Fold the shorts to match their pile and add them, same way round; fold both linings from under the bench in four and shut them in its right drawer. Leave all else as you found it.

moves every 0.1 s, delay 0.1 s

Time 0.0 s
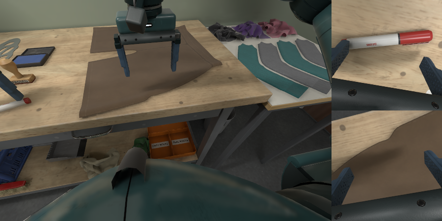C550 R489551328499600500402499481110e562508319 L386564313500600501402500481110e372503238 E489550

hold
E510498
E534493
E567486
E599479
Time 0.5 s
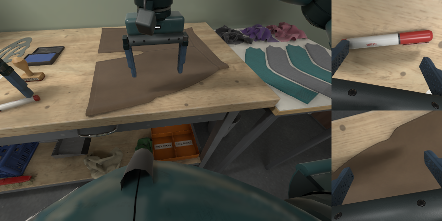C548 R501552328499600500400499493110e572509310 L397564325500600501400500493110e374504253 E496549

E621475
E628473
E618475
E593481
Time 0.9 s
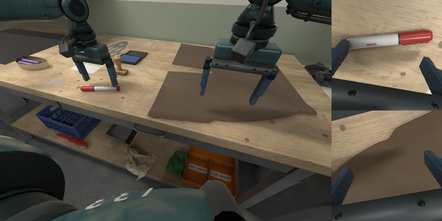C542 R549554312500600500410499544110e602511261 L458567362500600501410500544110e402506311 E526542

E557488
hold
hold
hold
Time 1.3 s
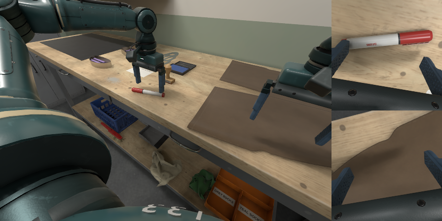C540 R564555300500600501421499561110e606512240 L484567367500600501421500561110e420507328 E537540

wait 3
E498500
E486499
E464497
E435494
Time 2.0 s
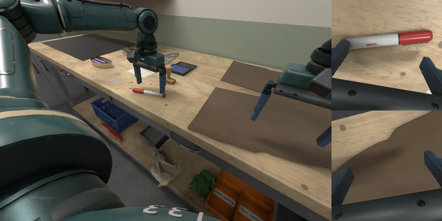C540 R562555302500600501419499559110e606512243 L481568367500600501419500559110e417507326 E536540

E405492
E378489
E356487
E343486
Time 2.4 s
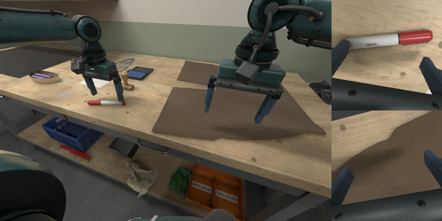C537 R527556321500600500402499521110e591513285 L427568347500600501402500521110e385508284 E512538

E337485
E340485
E349486
E367488
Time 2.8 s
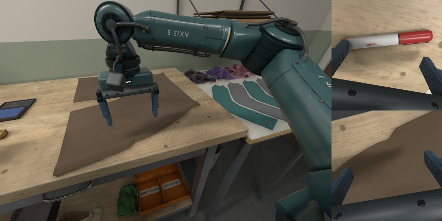C534 R461557318499600500411499453110e534514331 L367570273499600501412500453110e375509198 E472534

E391490
E422493
E454496
hold
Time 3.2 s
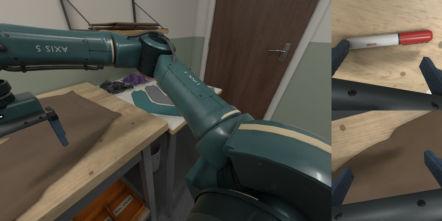C531 R425558292499600500441499419110e484515336 L361571210499600500441500419110e402510147 E445532

hold
hold
hold
hold
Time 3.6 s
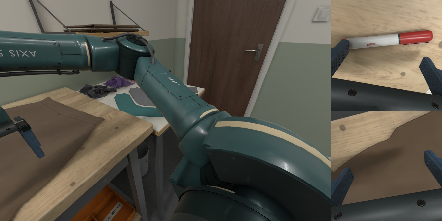C531 R422558288500600500445499416110e479515335 L362571204499600500445500416110e405510142 E443532

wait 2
R500498500 L500498500
R500493500e500493500 L500493500e500493500
R500488500e500487500 L500488500e500487500
R500484500e500483500 L500484500e500483500
R500480500e500481500 L500480500e500481500
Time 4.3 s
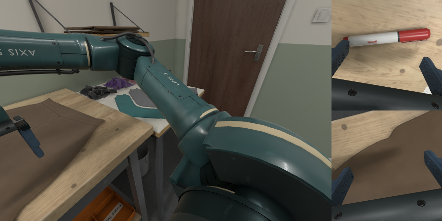C531 R422558288500600500445499416110e479514335 L362570204499600500445500416110e406509142 E443532

R500475500e500478499 L500475500e500478500
R500474500e500477499 L500474500e501477500
R500477500e500479499 L500477500e500479500
R500480500e500480500 L500480500e500480500
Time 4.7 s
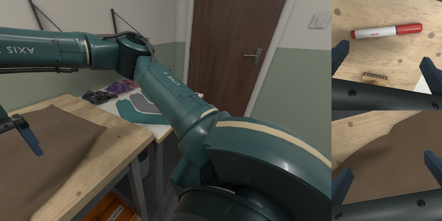C531 R422556288500600500445499416110e479513335 L362569204499600500445500416110e406508142 E443532

R500480500e500480500 L500481500e500480500
R500481500e500480500 L500481500e500480500
R500480500e500480500 L500480500e500480500
R500481500e500480500 L500481500e500480500
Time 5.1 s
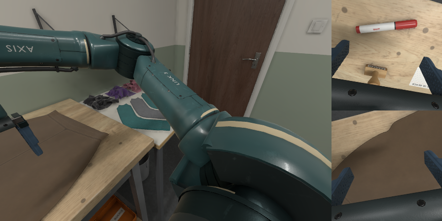C531 R422556288500600500445499416110e479513335 L362569204499600500445500416110e406508142 E443532

R500481500e500480500 L500481500e500480500
R500480500e500480500 L500480500e500480500
R500480500e500480500 L500480500e500480500
R500481500e500480500 L500481500e500480500
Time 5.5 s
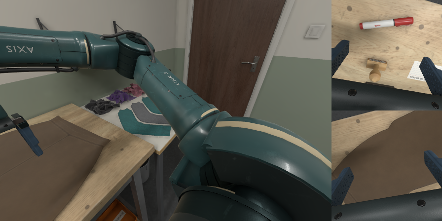C531 R422556288500600500445499416110e479513335 L362569204499600500445500416110e406508142 E443532

R500480500e500480500 L500480500e500480500
R500480500e500480500 L500480500e500480500
R500480500e500480500 L500480500e500480500
R500480500e500480500 L500480500e500480500
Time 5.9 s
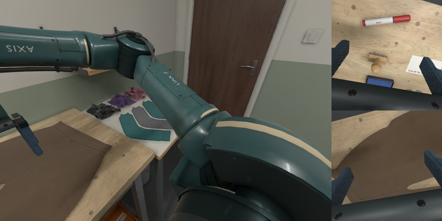C531 R422556288499600500445499416110e479513335 L362569204499600500445500416110e406508142 E443532

R500480500e500480500 L500480500e500480500
R500481500e500481500 L500481500e500480500
R500481500e500481500 L500480500e500481500
R500481500e500481500 L500480500e500481500
